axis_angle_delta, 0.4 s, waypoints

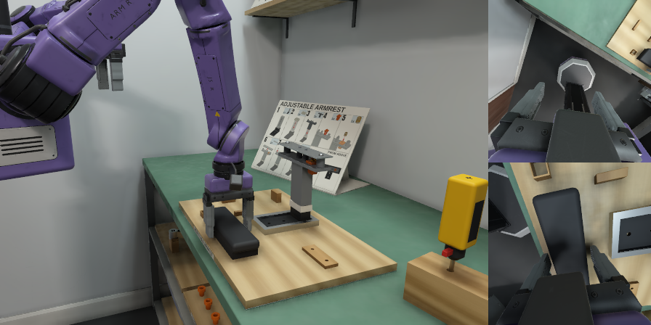R 397 -299 42, 0 0 -100, 95 -30 0, 78. L 320 139 339, 0 0 -100, 0 -100 0, 94. Base. Camera -57 -896 380, 62 74 -24, 77 -64 0

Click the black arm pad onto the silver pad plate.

right position: 0.0 0.0 0.8; rotation: -0.63 -0.78 -0.04 0.4; gripper: 4.9
left position: 0.0 0.0 0.0
base: 0.0 0.0 0.0
